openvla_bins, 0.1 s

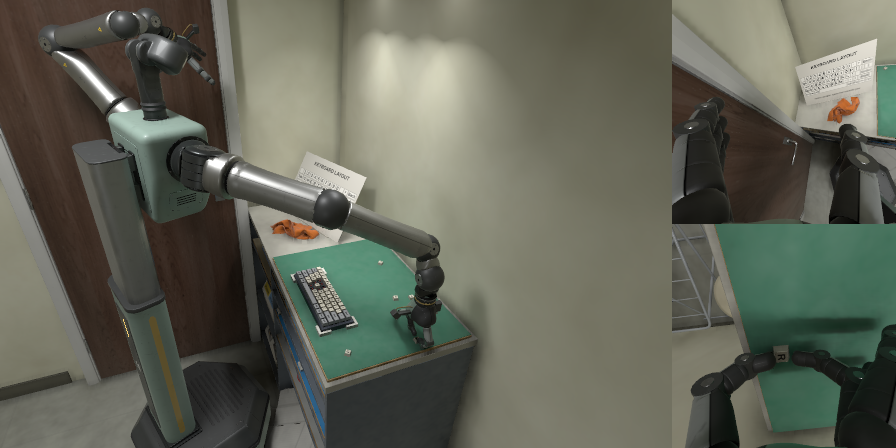R 239 340 1156, -4 86 51, -34 -50 80, 16, tips 0 -18 129, 23 102 129, 0 16 131, -23 98 133. L -469 -553 1389, 44 27 86, 47 75 -47, 126, tips 0 76 145, 23 -74 147, 0 -74 147, -23 -74 147. Base. Camera 871, 2 -88 -48

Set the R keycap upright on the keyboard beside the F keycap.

128 128 128 128 128 128 23 128 130 128 128 128 128 128 125 128 128 128 128 128 128 128 128 128 128 255 128 128 128 128 128 128 128 128 128 128 128 128 128 128 128
